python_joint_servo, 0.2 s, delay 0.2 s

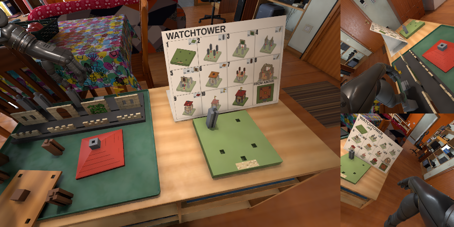R joints 147 81 -74 100 -79 104 -169, 429 -431 307, 0 0 -100, 98 22 0, 96, tips 15 -12 123, 21 106 124, 4 106 125, -13 107 122, -28 104 102. L joints 106 55 -55 52 105 -103 -67, 600 440 143, 0 0 -100, -34 94 -1, 38, tips 15 -20 124, 24 -74 125, 6 -74 125, -10 -40 66, -21 -39 59. Torso joints 89. Base. Camera 249 16 422, 65 16 -74, 17 -98 -6
right.servo_j([2.559, 1.419, -1.294, 1.743, -1.387, 1.814, -2.954])
right.gripper.move(0.096)
right.move_thumb(0.015, -0.012, 0.123)
right.move_index(0.021, 0.106, 0.124)
right.move_middle(0.004, 0.106, 0.125)
right.move_ring(-0.013, 0.107, 0.122)
right.move_little(-0.028, 0.104, 0.102)
left.servo_j([1.856, 0.968, -0.959, 0.912, 1.829, -1.790, -1.162])
left.gripper.move(0.038)
left.move_thumb(0.015, -0.020, 0.124)
left.move_index(0.024, -0.074, 0.125)
left.move_middle(0.006, -0.074, 0.125)
left.move_ring(-0.010, -0.040, 0.066)
left.move_little(-0.021, -0.039, 0.059)
torso.move(0.089)
base.move(0.000, 0.000, 0.000)

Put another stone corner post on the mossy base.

left.servo_j([1.903, 0.916, -0.974, 0.649, 1.748, -1.847, -1.370])
left.move_little(-0.022, -0.039, 0.059)
